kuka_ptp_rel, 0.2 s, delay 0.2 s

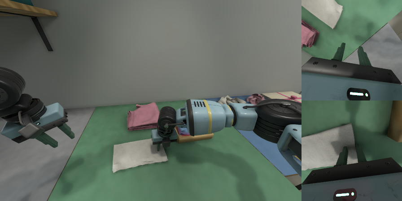R joints 120 27 -104 98 -92 73 68, 504 -92 13, 0 5 -100, 8 -100 -5, 26. L joints 121 60 -71 119 96 -98 89, 458 267 202, 11 -9 -99, -48 87 -13, 40. Torso joints 342. Base. Head -6 34. Camera 223 -9 501, 82 -8 -56, -10 -100 0

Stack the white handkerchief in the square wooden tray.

R: PTP_REL {A1 0.02, A2 -0.03, A3 0.12, A4 0.30, A5 -0.26, A6 -0.22, A7 0.37}
R: GRIP(17.0)
L: PTP_REL {A1 0.03, A2 -0.06, A3 0.00, A4 0.03, A5 0.00, A6 -0.03, A7 0.09}
